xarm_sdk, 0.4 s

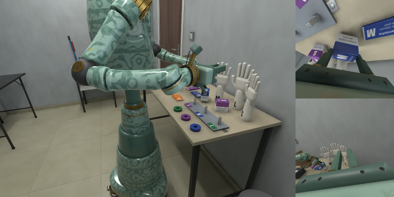R 286 -416 377, 94 33 1, 33 -94 1, 20. L 513 41 88, 43 -27 -86, 54 84 0, 72. Base. Camera -46 -908 525, 14 89 -43, 98 -17 -5
right.set_servo_cartesian([286.2, -416.3, 377.1, 56.1, -89.2, 143.1])
right.set_gripper_position(152)
left.set_servo_cartesian([512.6, 40.8, 87.8, 179.7, 30.4, 147.2])
left.set_gripper_position(555)
base.move(0.0, 0.0, 0.0)

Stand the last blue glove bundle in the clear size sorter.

right.set_servo_cartesian([285.8, -415.9, 377.3, 56.5, -89.2, 142.7])
left.set_servo_cartesian([472.4, 121.9, 131.8, 179.6, 30.8, 171.0])
left.set_gripper_position(544)
base.move(0.0, -0.1, 0.0)
